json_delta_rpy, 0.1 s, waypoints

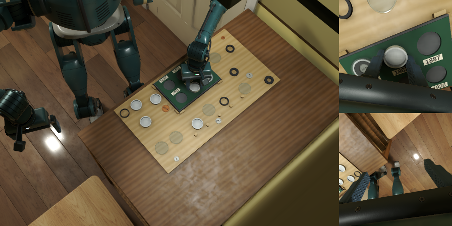R 509 -219 1095, 0 0 -100, 0 -100 0, 110. L 360 350 844, 14 -1 -99, -17 -99 -1, 45. Base. Camera 981 52 2141, -38 12 -92, 27 96 1

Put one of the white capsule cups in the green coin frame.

{"right": {"position": {"x": 0.2, "y": 0.3, "z": 0.1}}, "left": {"position": {"x": -0.8, "y": 0.0, "z": -3.2}, "rotation": {"roll": 0.7, "pitch": 5.6, "yaw": 0.0}, "grip": 0.35}, "base": {"forward": 0.0, "left": -0.8, "turn_left": 0.1}}
